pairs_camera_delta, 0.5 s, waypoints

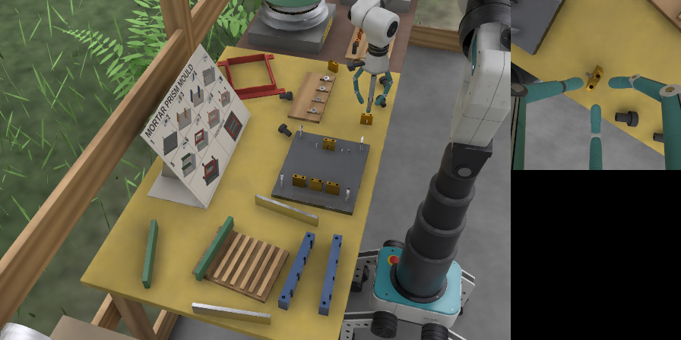R 364 -211 1624, 5 66 75, 22 -74 64, 40, tips 0 -26 200, 23 13 200, -23 13 200. Base. Camera 1166, -4 -67 -74

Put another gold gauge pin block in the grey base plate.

position x=+2 y=+29 z=+34 grip=+1 thumb thumb_x=+0 thumb_y=+0 thumb_z=+0 index index_x=+0 index_y=+0 index_z=+0 middle middle_x=+0 middle_y=+0 middle_z=+0 | base forward=+0 left=+0 turn_left=+0.0
